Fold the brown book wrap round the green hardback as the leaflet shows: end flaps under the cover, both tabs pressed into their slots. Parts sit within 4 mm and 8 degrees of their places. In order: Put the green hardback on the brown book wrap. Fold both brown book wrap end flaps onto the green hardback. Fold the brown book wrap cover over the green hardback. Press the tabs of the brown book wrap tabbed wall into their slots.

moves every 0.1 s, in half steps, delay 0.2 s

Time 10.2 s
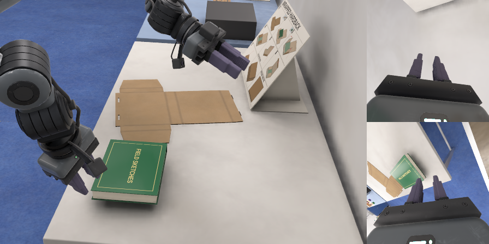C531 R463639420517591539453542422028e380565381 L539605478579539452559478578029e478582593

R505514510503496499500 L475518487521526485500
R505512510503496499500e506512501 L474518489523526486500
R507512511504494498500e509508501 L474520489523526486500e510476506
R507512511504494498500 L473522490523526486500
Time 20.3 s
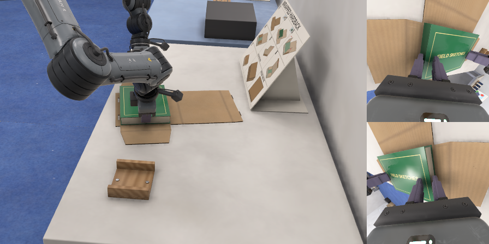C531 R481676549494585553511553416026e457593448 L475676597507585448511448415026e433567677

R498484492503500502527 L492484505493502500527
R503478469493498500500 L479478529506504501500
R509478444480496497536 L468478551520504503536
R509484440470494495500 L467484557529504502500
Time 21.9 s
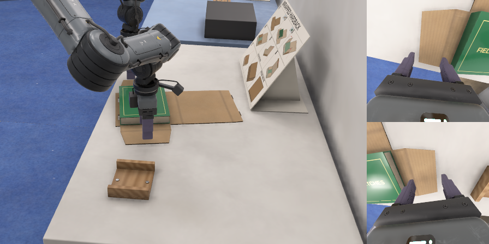C531 R483675526499600507518507402067e466590452 L464675619500600493508493401066e436559675

hold
R499518502e504500505 L499518497
R500536504e506502509 L501536494
R498536503e504508509 L500538493
R499528506e500510507 L501528494
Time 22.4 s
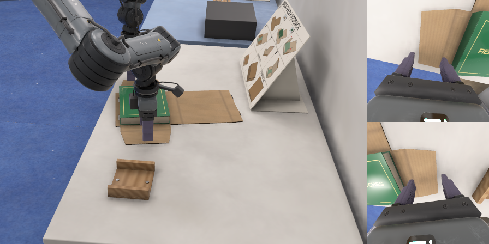C531 R483679526499600507518507402067e467590453 L464679618500600493508493401066e436562674

R498514511 L501514491
R499504513 L503504488
R498504511
R499500509 L500500488497502498500
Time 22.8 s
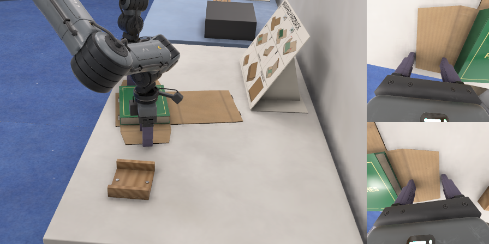C531 R483682528499600506517506402068e467592455 L464682617500600494508494401067e438565671

R499494506506500499500 L500492493496502495500
R499484506508500495500 L500484493495500492500
R497478508510500485500 L501478491493498484500
R499476509513502475500e469480462 L501476491493498474500
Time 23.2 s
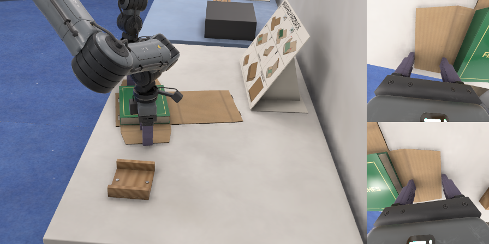C531 R483681528501600508517508402067e467591454 L464681616503600493508493401066e437564673

R498478511514504473500e464480459 L502478489492496471500
R498480511514506478500 L503480488493496474500e468506532
R498486511510504487500 L502488489493498484500e475512522
R497494508
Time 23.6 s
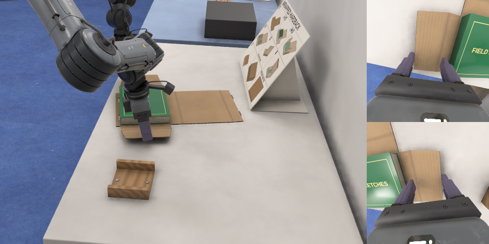C531 R483677529519597515516512402067e460587446 L464676616523597490509488401067e430564680

hold
R497498508503500499500 L501498491498500499500
hold
hold
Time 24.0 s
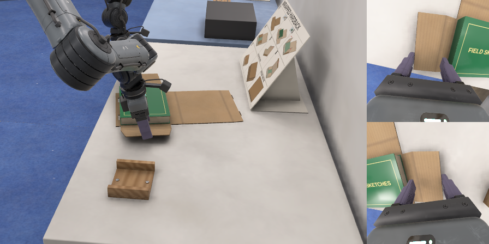C531 R483676529522596516515513402067e460586445 L464676616525596490510487401067e429564681

R498490511512502496500 L502490489488498493500
R498480515524506492500 L502480485479494485500
R497476517531510491500 L502474482473490483500
R497472520538510493497 L503472480467490484497e428516552
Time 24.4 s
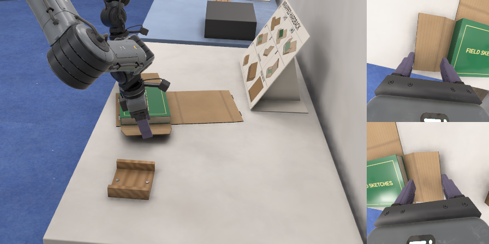C531 R484674530526594522513519403068e457582441 L465674615531594485511481402067e425565685

R496472521540506497500 L502474478461494487500e424520547
R498474518540504499494 L502476482460496489495
R499476516539500501500 L503476488463500491500
R498480515538496503495 L502480485464502494495
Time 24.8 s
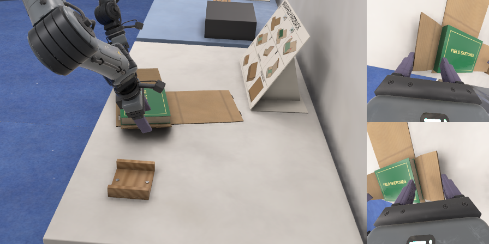C531 R483669533531584544509544410062e453572435 L465668612541584464514456411062e410568695

R498486522538496503500 L503484476464502494500
R496488533536498503500 L504488467465502495500
R494490548524498503500 L505492454476502497500
R493494552513500501500 L508494441485502498500
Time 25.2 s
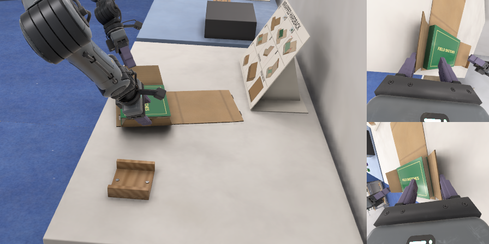C531 R483665537528570566510566426057e452568433 L466664608544570444510434425057e401570698

R499492544 L508492453495500497500
R497494538503500499497 L504494463501498498503
R500494533502500501500 L502496466506496499500e528504485
R501496529503500502500 L502496466511496497517e532504482
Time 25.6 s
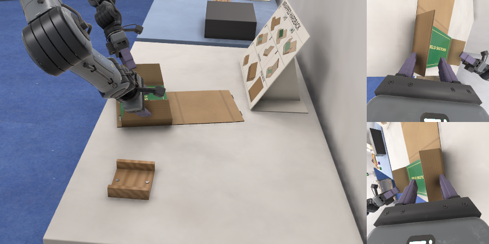C531 R482663547527566570509571430057e452575435 L467663598545567440509430429057e405574695

R499496528506500501500 L504492463518494494500e535508477
R497498527509500501500 L504490460523492493513
R497502524513500501500 L504492455526492493500
R498506522515500502500 L505496458528490489507
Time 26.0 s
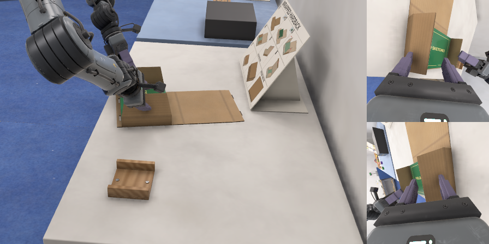C531 R482662553526564573509573433054e452580437 L468661590550572451510440421087e414576690

R497508520513500501500 L503502457529490487500
R497508517513500501500 L503506457531492489500
R496512514513500501500 L503510464533494488500
R497512512511500502500 L502514471533494488500
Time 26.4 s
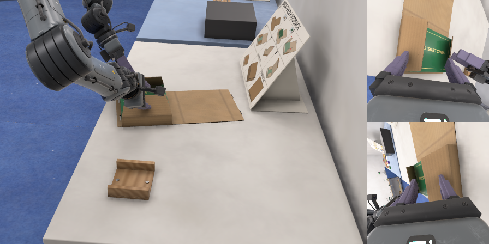C531 R482664556526557578508579440054e451584439 L469662581558576472512459410094e425582678

R496510510508500503500 L501518475533494488500
R497508508 L502518478533496488500
L502520482530498490500
R497504505 L500524486526498493500
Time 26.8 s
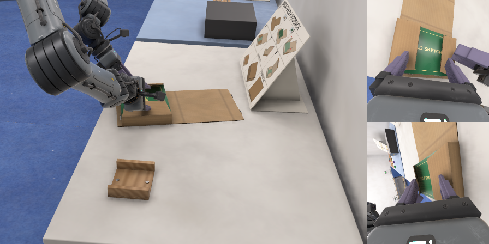C531 R481665557526553581507582444054e450586439 L469665575566575494512482402094e430593662

L502524489520498494500
L500524493513498494500
L500524496509500496500
L500524496508500498500
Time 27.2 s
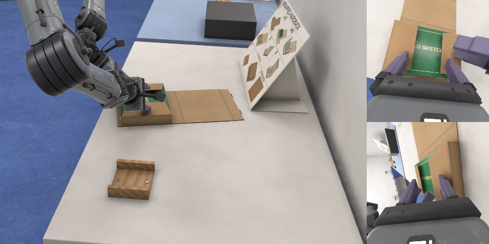C531 R481665558526553581507582444054e450587440 L470670572569572507513496401094e431599652

L499516497
hold
hold
hold
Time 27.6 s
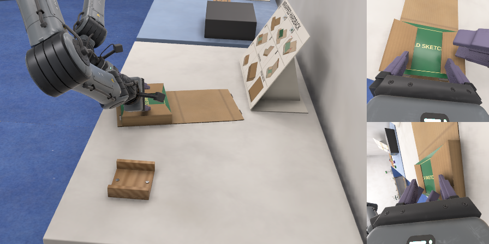C531 R481666558526553581507583444054e450587440 L470672572571570509513500401094e432600649

hold
R499500497
R499500494
hold
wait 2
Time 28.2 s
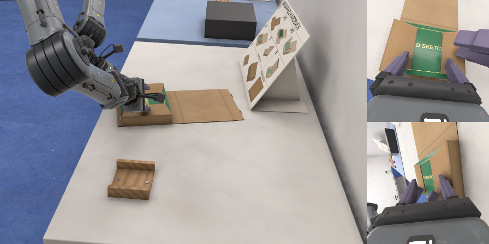C531 R481666558526553581507583444054e450587440 L470672572571570509513500401094e432600649

R506496494493492493500 L501510498
R516492489485486486504 L503510499499498502500
R526490488480482483500 L503510499499496502500
R530492490478478482507
R538494496478476482500 L503512499
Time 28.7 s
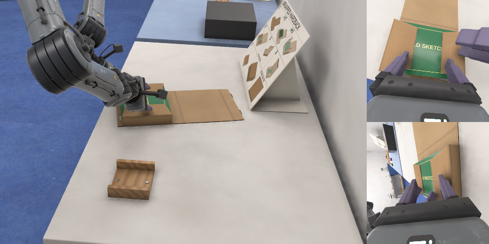C531 R483665556524557579517578439054e452584439 L470672572570570510514500401094e432601649

R542498500480476483504 L503510499499496502500
R544500501482474484500
R545500500480474483503
R547500501481474481500 L503510499500500500500
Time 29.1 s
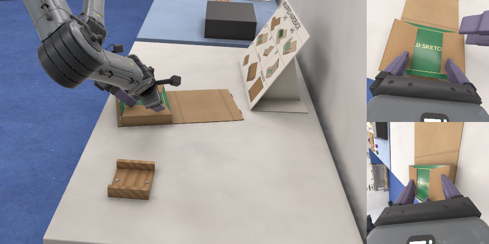C531 R492664556518566573539564433065e458583442 L470672572570570511516500401094e431601648

R546500503483474482504
R544502501482474484500
R544502501480474483503
R546502503479474485500
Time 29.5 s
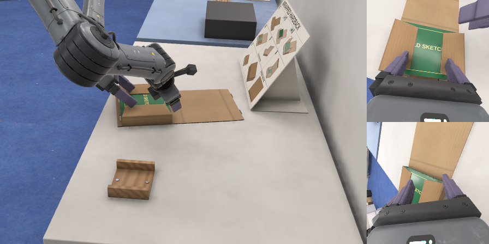C531 R502664557514573567560547436072e464585447 L470672572571570511515500401094e432601648

R544504501481474486503
R544504501482472487500
R545506500481472488503
R547508501480472490500
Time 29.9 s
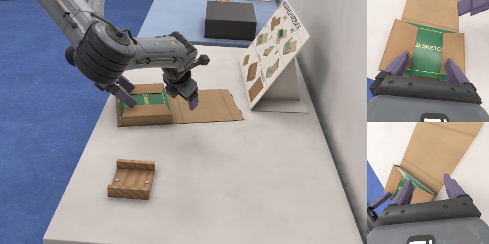C531 R512665557510581558577530444078e472587455 L470672572571570511515500401094e432601648

R544510501479470492500
R544510501479470492500
R544512501481470493505
R544512501480470495500
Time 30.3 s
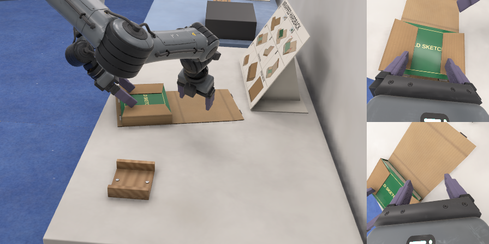C531 R522667558505588547590516460081e480587467 L470672572571570511515500401094e431601648

R542514500479470496500
R540516499480470497500
R540516499480470497504
R539516501479472499500
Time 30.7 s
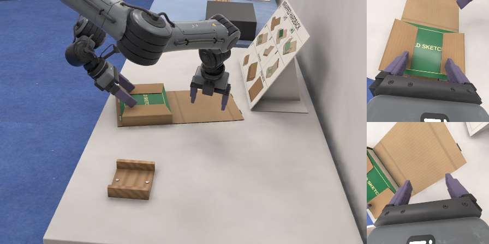C531 R532670558498594534598508481086e489585482 L470672572571570511515500401094e432601648

R541516502479472499500
R542516500478470498500
R540518499479470499504
R533516500482474498500
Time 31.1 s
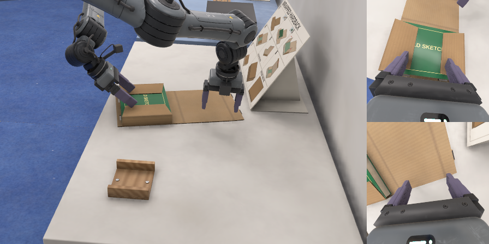C531 R541674559493598518600506503090e495581503 L470672572571570511515500401094e432601648

R526516500484480499500
R523510498487484499500
R516500501
R507498497498498499500
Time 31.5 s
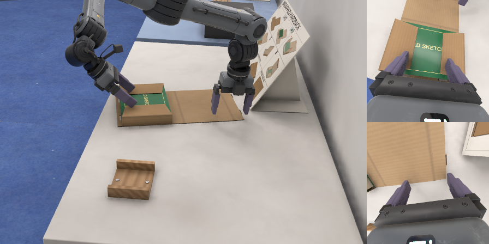C531 R548677559491600504598508520094e494578529 L470672572571570511515500401094e432601648

hold
hold
hold
R497516498493500496500e500508504
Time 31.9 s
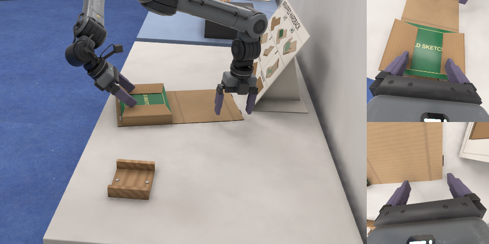C531 R549677559492600503597507523094e493578532 L470672572571570511515500401094e432601648

R495528497489500495500e488512523
R492530497492500497500e482516533
R494522499e487514520
R480522495497500501500e504512474
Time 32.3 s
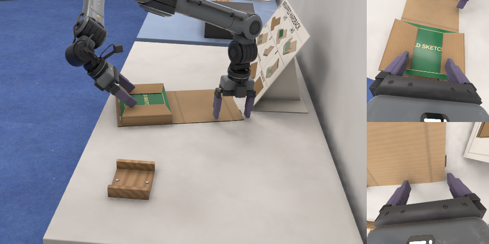C531 R548681559494600497597506522094e491580536 L470672572571570511515500401094e432601648

R480510495e515504441
R480504495e508508458
R483502494500498504500e501506487
R486496496506498506500e504498482
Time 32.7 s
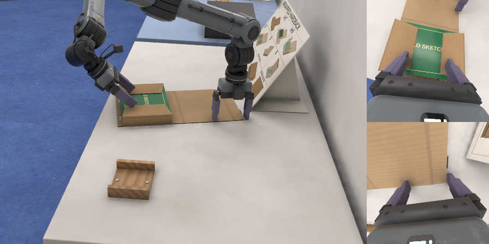C531 R547682559496600497597504522094e493581528 L470672572570570511515500401094e431602648

R486486496511500509500e510492466
R485482498517502511500e514490452
R487482499523502512500e512490446
R485482498528502515500e510490450
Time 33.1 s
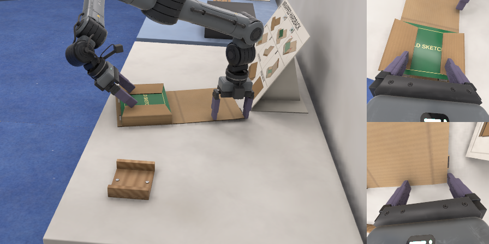C531 R547679559493600505598506521094e495580520 L470672572570570511515500401094e431601648

R484482499530504516500e506492452
R483480501530506516500e503494457
R485480502532506517500e501494465
R485478502532506517500e500496469
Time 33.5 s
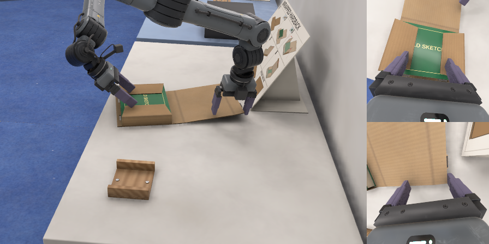C531 R546675559485595527598510519094e497578509 L470672572570570511515500401094e431601648

R485476502530506516500e499498471
R485472502529508518500e500496474
R485470502526508519500e500496477
R486468500524506518500e501494479
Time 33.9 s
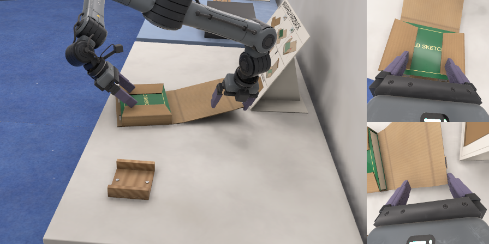C531 R545669559477584550597517516094e497577503 L470672572570570511515500401094e432601648

R486464500522506518500e501492479
R484458499519506519500
R482452498513504520500
R480446497509504520500
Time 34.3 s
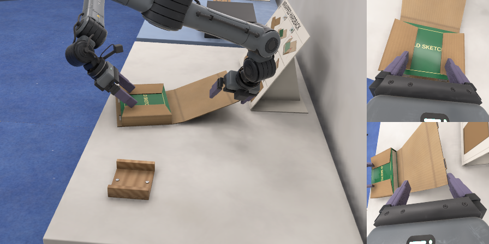C531 R543661559470571564595527515094e497575498 L470672572570570511515500401094e431601648

R480444497506502518500
R479448496502500515500e503474473
R480458497500500514500e500476474
R485476498e500488486
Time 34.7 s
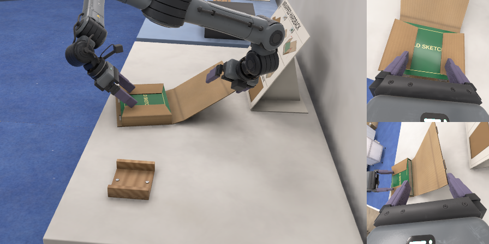C531 R538649559462564567591539515094e498571493 L470672571571570511515500401094e432601648

R494492499501500503500
hold
R498502499
R496498500
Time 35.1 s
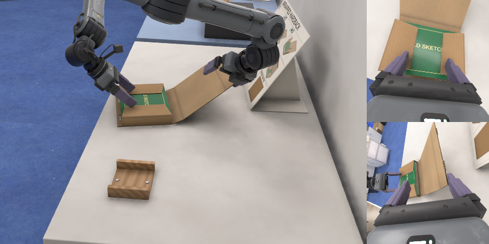C531 R537646559460562568590542514094e498569491 L470672571571570511515500401094e432601648

R485484498500500504500
R470468495501502510500
R455452493500502514500
R441444492501502517500e480486431
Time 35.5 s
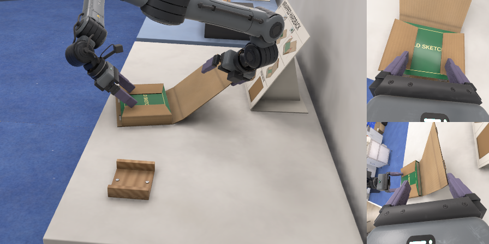C531 R534642558459560568588545514094e496569486 L470672571571570511515500401094e432601648

R433444494503502518500
R428450495504502517500
R423466495505504515500
R417484493506504513500
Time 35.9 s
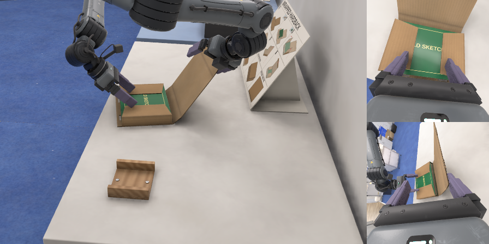C531 R520630557453554570582555512094e491567470 L470672571570570511515500401094e432601648

R414498491506504513500
R412508490503504514500
R405528490501502517500
R413528493501502517500
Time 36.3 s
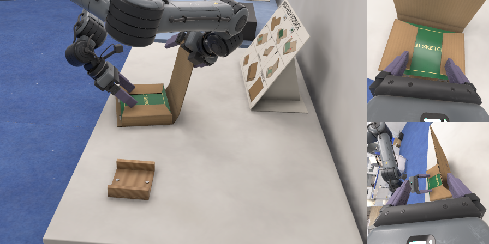C531 R502628555451548573578562511094e480570455 L470672571570570511515500401094e432601648

R418528491499500521500
R423536492498500522500
R442552499497500520500
R464566508498498515500
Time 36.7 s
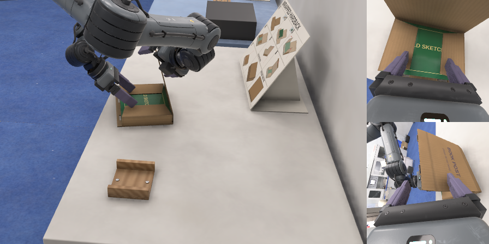C531 R483635553446541574568572510094e473573449 L470672571571570511515500401094e432601648

R498570522498496499500
R522570533497494482500
R538562538496494472500
R541556540497494467500
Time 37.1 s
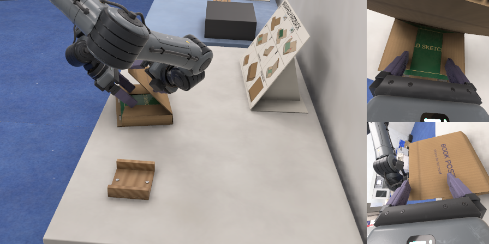C531 R482650558444542572568572511094e477580457 L470672571571570511515500401094e432601648

R542544538499496464500
R542532535499498464500
R538524531500498467500
R532518527500498469500
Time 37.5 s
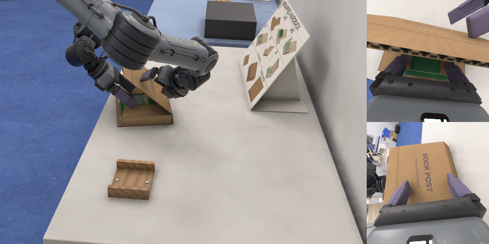C531 R491660566454555569584553513094e481584465 L470672571571570511515500401094e432601648

R517512518500500481500
hold
R500502500
hold
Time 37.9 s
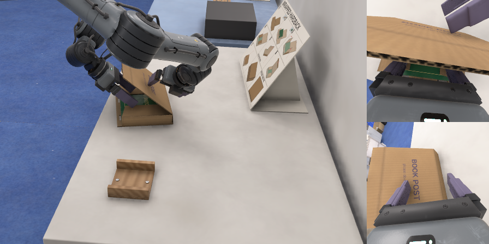C531 R495662570461561569590541514094e482584467 L471672571571570511516500401094e432601648

R500502500501500498500 L496510502501500503495
R501504503502500489500 L492500502
R500508504503502480500 L481490500500500504483
R498508503504502482500 L457486494
R495510504505502484500 L430490492499502506480
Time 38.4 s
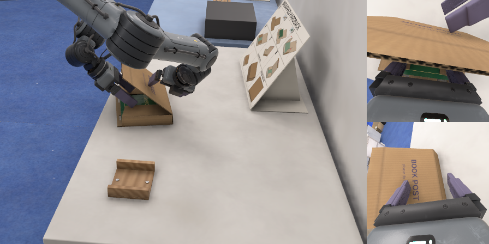C531 R496662570464562570592537515094e481584465 L470671571570570511516500401087e430603649

R493512503505502484500 L413494488498500515500
R489516503505500484500 L411494487496500521487
R489520503505502484500 L423496487496500526500
R491520504504502486500 L444494491497500531497
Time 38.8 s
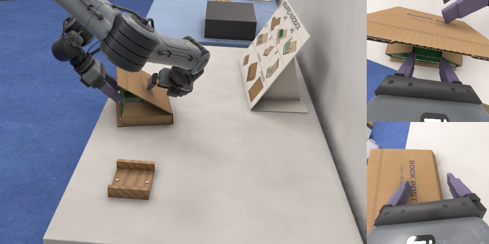C531 R495664571472563572596525515094e479585463 L454669569564576510515500401053e417613651

R491520504504500490500 L465492495495500535500
R492522505 L484490499495500535500
R491522504 L502490504496500533500
R487518499 L512492503494500532500
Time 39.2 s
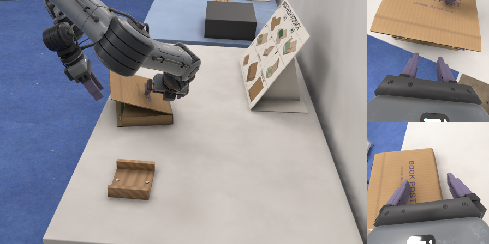C531 R493668571477563574597517516094e477587462 L443667567543590506515500401047e387629644

R483512497499502497500 L517498503495500530500
R483506497 L518502502499500525500
R488504497 L512500500499500513500
hold
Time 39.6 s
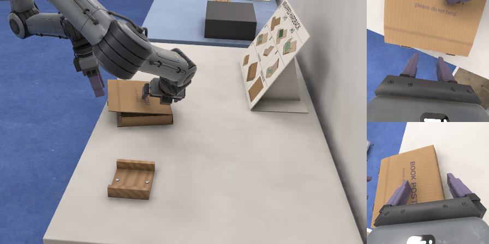C531 R490671571478564574598516515094e476588461 L445667568519598503515500401047e371633622

hold
hold
hold
hold
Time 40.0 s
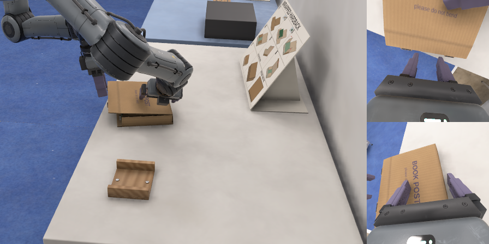C531 R489671571479564574598516515094e475588461 L446667568516599502515500401047e370633620

L501500498
hold
hold
hold
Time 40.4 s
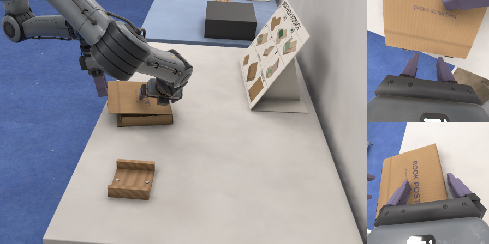C531 R489671571479564574598516515094e475588461 L447666568516599502515500401047e371633620

R496504500 L507516500499500509500
R492504497 L515532502499500513500
R493502496 L513534501499500509500
R496502500 L506532501500500504500
R496502502 L503532502
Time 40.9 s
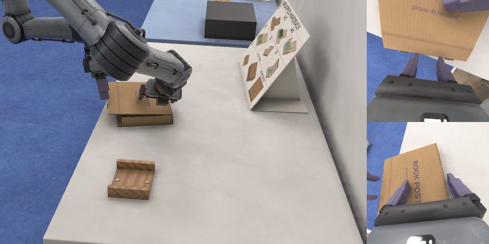C531 R488672571479564574598516515094e475588460 L449671568510600502515500401047e372633616

R497500501 L503534502
R496500500 L503538502
L503540502
R496502500 L503528502
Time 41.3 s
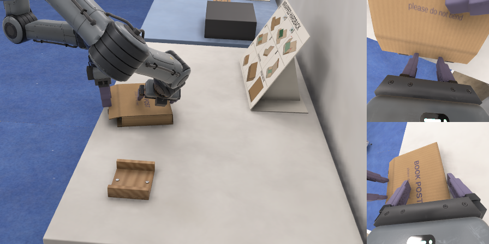C531 R488672571479564574598515514094e475588460 L450677568509600501515500401047e373633618

L512512503500500504500
R497504498 L521502504
R497504498501498503500 L524496503498498503500
R492504497 L521496504
